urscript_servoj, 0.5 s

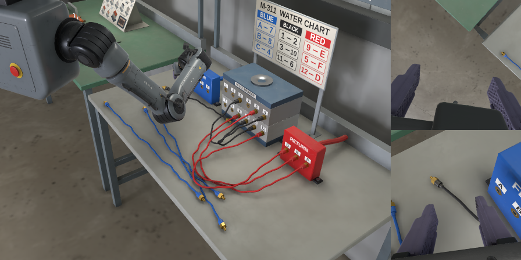R joints 24 27 -9 86 -65 -33 -139, 617 -214 921, 53 46 -71, 65 -76 -1, 52. L joints 143 -3 132 71 78 61 -144, 535 396 1315, 0 0 -100, 0 -100 0, 94. Torso joints 463. Base. Camera -764 -975 1771, 72 36 -59, 44 -90 -1
servoj([0.4197, 0.4637, -0.1598, 1.5014, -1.1266, -0.5757, -2.4277]) # right
rq_move(114) # right
servoj([2.4910, -0.0525, 2.3084, 1.2452, 1.3576, 1.0624, -2.5152]) # left
rq_move(0) # left
set_torso([0.463])
set_base([0.000, 0.000, 0.0000])

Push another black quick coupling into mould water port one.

servoj([0.7481, 0.3378, -0.4696, 0.9296, -1.1002, -0.3002, -2.8100]) # right
servoj([2.4922, -0.0530, 2.3082, 1.2473, 1.3590, 1.0621, -2.5150]) # left
set_base([0.000, 0.000, -0.0003])
